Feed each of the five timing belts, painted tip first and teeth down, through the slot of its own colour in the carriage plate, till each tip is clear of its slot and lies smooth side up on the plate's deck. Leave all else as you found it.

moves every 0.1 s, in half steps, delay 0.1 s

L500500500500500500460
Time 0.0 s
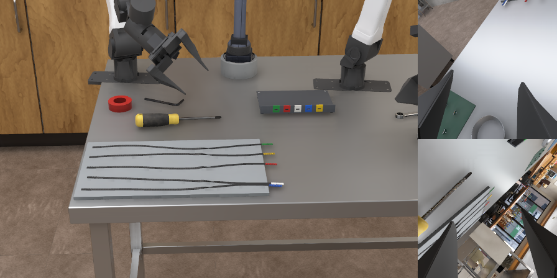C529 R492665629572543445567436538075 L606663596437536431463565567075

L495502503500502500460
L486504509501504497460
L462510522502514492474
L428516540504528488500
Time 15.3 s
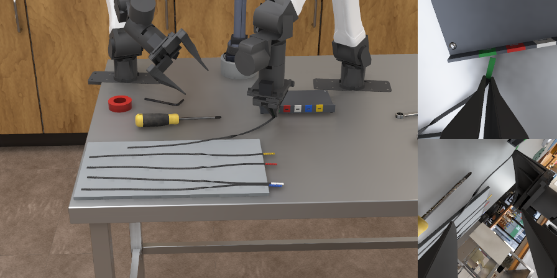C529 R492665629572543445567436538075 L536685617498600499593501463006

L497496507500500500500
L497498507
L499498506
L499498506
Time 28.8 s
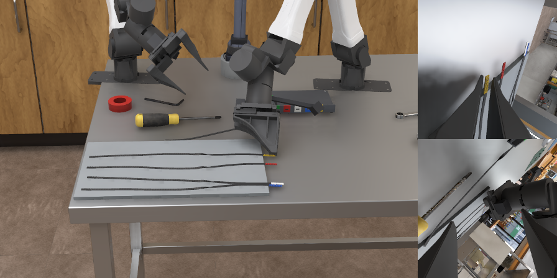C529 R492665629572543445567436538075 L532683576486556419490417445025

L502496529502508499500
L502500518
hold
hold
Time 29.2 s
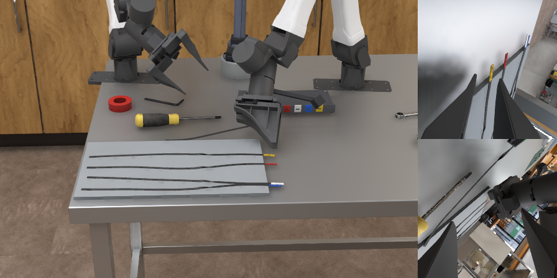C529 R492665629572543445567436538075 L532683580483557419488418444025

hold
hold
hold
hold
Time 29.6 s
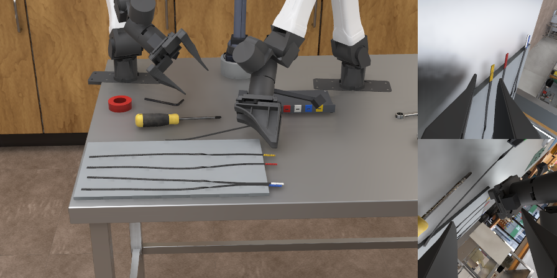C529 R492665629572543445567436538075 L532683580484557419488418444025

hold
hold
hold
L501502494500502500489
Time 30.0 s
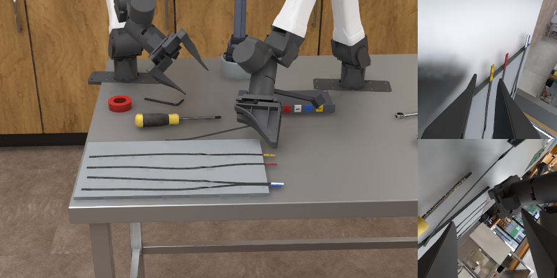C529 R492665629572543445567436538075 L532683580483557419488418444025

L503506486500504500500
L502510480499508498500
L506514475501508497500
L503516479
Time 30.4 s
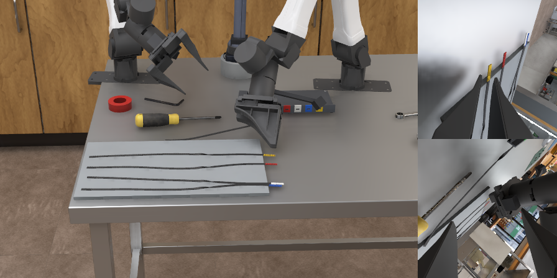C529 R492665629572543445567436538075 L532683578481556419486417446014

L500514481502502499500
L496508482
L493502478
L500500500500500500500
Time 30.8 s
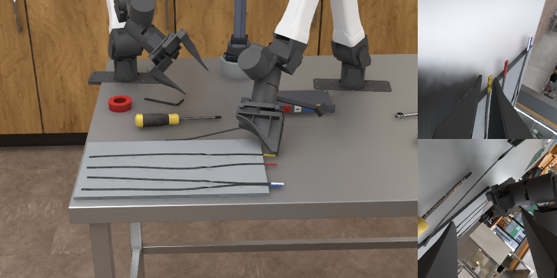C529 R492665629572543445567436538075 L533685575481557420485418445014

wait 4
L501496497
L501494497498500501500
L499496491
L498500485500500500500
L496500482
L494502483
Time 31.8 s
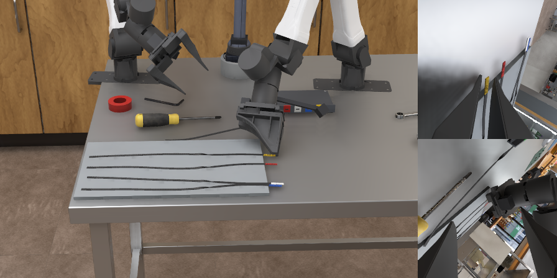C529 R492665629572543445567436538075 L532685573481557420485418445014

L496502486
L498504489
L497502492
hold
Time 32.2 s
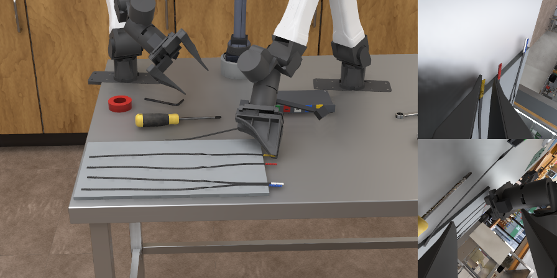C529 R492665629572543445567436538075 L532685571481557420485418445014

hold
hold
L499502498502502499486
hold
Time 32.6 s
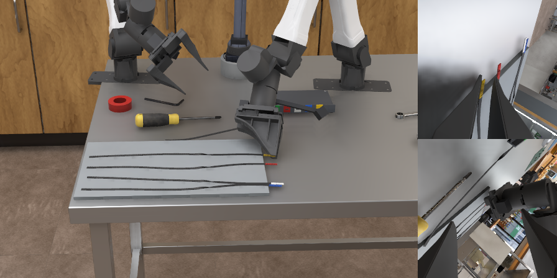C529 R492665629572543445567436538075 L532685571480557420485418445001

hold
hold
hold
hold
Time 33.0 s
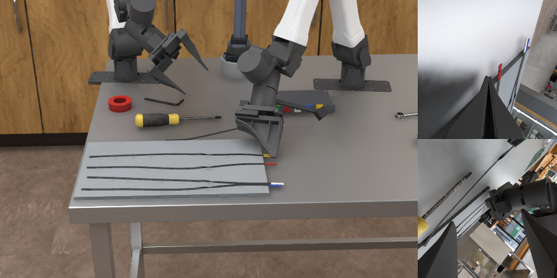C529 R492665629572543445567436538075 L532685571480557420485418445001

hold
hold
hold
L502494496
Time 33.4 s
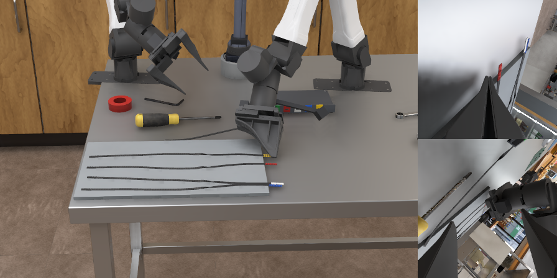C529 R492665629572543445567436538075 L532685571480557420485418445001

L506486494502498499500
L518480496509490499500
L533476496521480499500
L548484501534468498500
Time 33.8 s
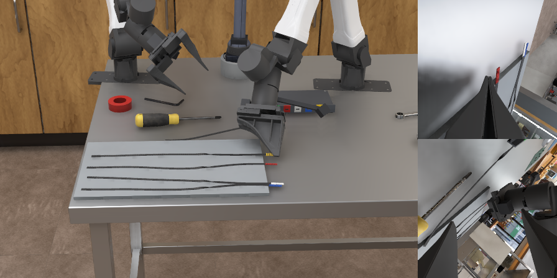C529 R492665629572543445567436538075 L535683571485563424487422439001

L556492507546458497500
L562498513552454500500
L564500516552454503500
L565504521554452506500
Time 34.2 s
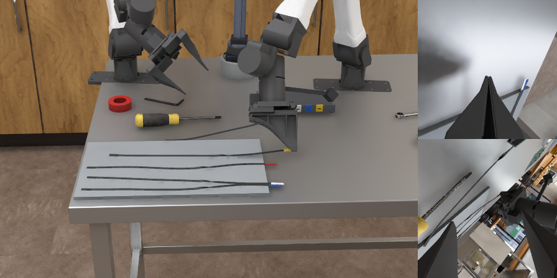C529 R492665629572543445567436538075 L546683573503583445507445417001

L562504527554452511500
L559500534553452514500
L556498540551452517500
L550496546549452521500
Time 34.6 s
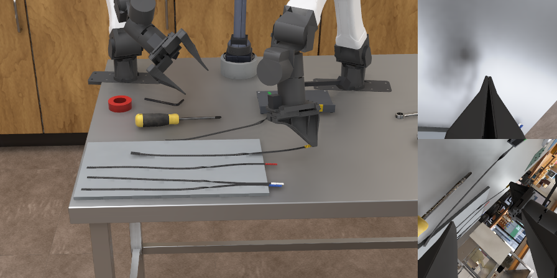C529 R492665629572543445567436538075 L557683579507597479537477410001

L544498548546454525500
L536498553544454529500
L527498558542452533500
L516498563540454537500
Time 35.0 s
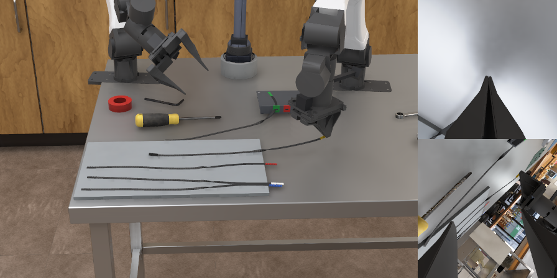C529 R492665629572543445567436538075 L564682588491599507563511423001

L509500567536454539500
L505500568534454543500
L501500566528454544500
L496500561524452546500
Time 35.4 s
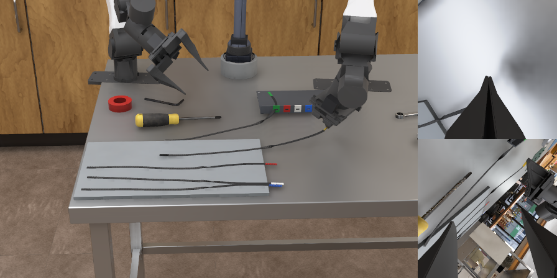C529 R492665629572543445567436538075 L565683601461590521575544450001

L491500565523454547500
L489506573519458545500
L491512579513466536500
L495514564508478524500
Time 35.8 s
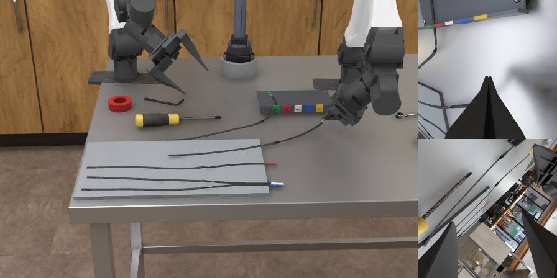C529 R492665629572543445567436538075 L564685614433572517569569477001

L497512540
L499510517
L500510507501498502512
hold
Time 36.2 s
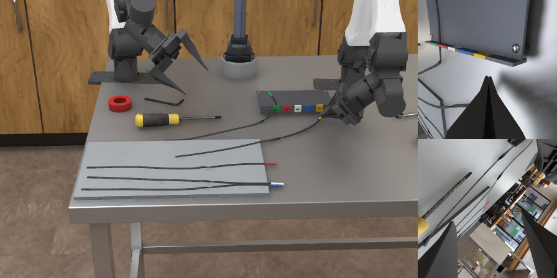C529 R492665629572543445567436538075 L564687619429569515566573481012

hold
hold
hold
L504494500500500500500
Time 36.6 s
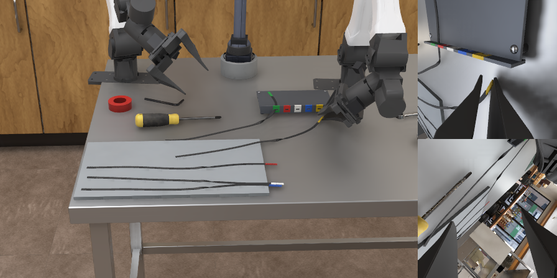C529 R492665629572543445567436538075 L564687619429569515566573481013

L508486497499502498500
L511480495496504490500
L509478492490508480503
L504484488483512461500
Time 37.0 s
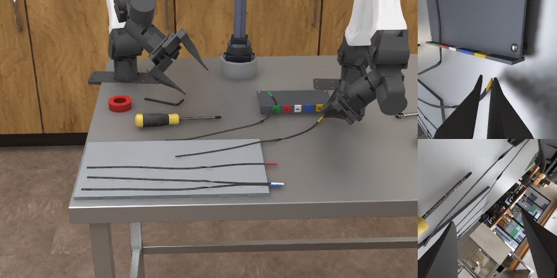C529 R492665629572543445567436538075 L565685619433573516569569479015

L493492485477516448500
L488496489474518440500
L489498490474516440500
L492498491475518438500
